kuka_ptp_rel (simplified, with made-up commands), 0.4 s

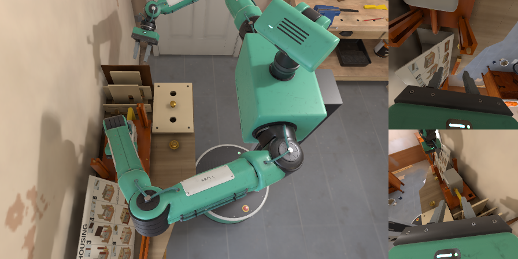R joints 59 79 -67 109 -48 47 -65, 545 -309 366, 27 80 -53, 95 -32 0, 41. L joints 97 24 -114 94 -92 95 -24, 585 178 272, -5 45 -89, -100 3 7, 50. Torso joints 859. Base. Camera 372 506 1283, -6 -44 -90, -100 3 5

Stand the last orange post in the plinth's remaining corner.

R: PTP_REL {A1 -0.04, A2 0.01, A3 0.02, A4 -0.04, A5 0.05, A6 0.02, A7 -0.07}
L: PTP_REL {A1 -4.31, A2 14.01, A3 2.08, A4 -0.38, A5 0.82, A6 -10.51, A7 -14.70}
